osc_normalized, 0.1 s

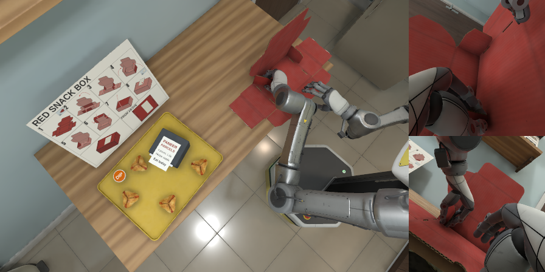R 431 -45 23, 71 2 -71, 71 2 71, 75, tips 11 5 134, 25 96 135, 7 96 135, -11 97 131. L 601 36 20, 45 5 -89, -41 90 -16, 0, tips 18 -44 133, 24 -59 134, 6 -59 134, -12 -58 131. Base. Camera 460 568 939, 18 -18 -97, -71 -71 0

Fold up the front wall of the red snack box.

[0.035, -0.003, 0.039, 0.000, 0.000, 0.000, -0.45, 0.000, 0.000, 0.000, 0.000, 0.000, 0.000, 0.000, 0.000, 0.000, 0.000, 0.000, 0.000, 0.000, 0.000, 0.000, 0.000, 0.000, 0.000, 1.00, 0.000, 0.000, 0.000, 0.000, 0.000, 0.000, 0.000, 0.000, 0.000, 0.000, 0.000, 0.000, 0.000, 0.000, 0.000]
